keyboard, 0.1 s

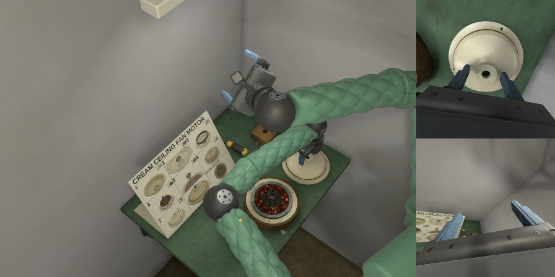R 40 775 784, -36 31 88, 52 -72 46, 110. L 345 1474 998, 0 100 0, 73 0 69, 68. Camera 2392, -4 80 60, 100 4 0

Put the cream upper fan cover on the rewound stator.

-
